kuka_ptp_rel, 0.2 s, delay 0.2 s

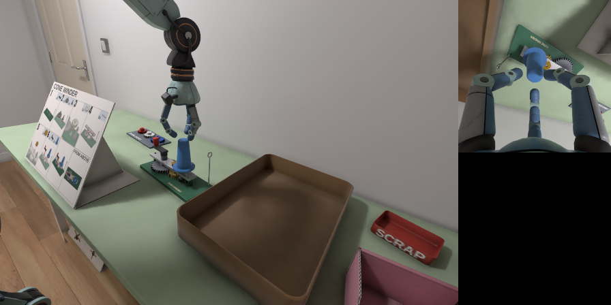R joints 30 30 94 4 51 -108, 450 -264 184, 0 0 -100, 24 97 0, 39, tips 0 -31 145, 22 13 145, -22 13 145. Torso joints 296. Base. Camera -2 -637 403, 81 39 -43, 47 -88 8

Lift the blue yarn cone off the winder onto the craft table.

PTP_REL {A1 -0.14, A2 2.27, A3 0.32, A4 0.19, A5 -2.60, A6 -0.13}
GRIP(50.1)
